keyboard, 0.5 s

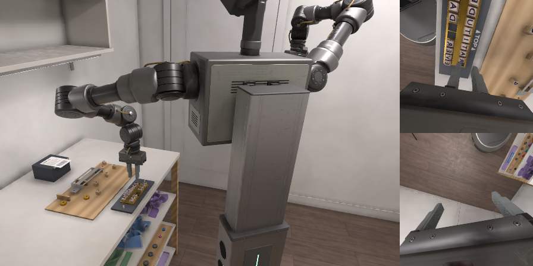R 483 251 1386, 0 100 0, -96 0 -30, 110. L -273 675 1059, 0 100 0, -97 0 24, 24. Base. Camera 742, 2 39 92, 100 -4 0

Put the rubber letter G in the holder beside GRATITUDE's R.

L> a105 r2 w52 e5
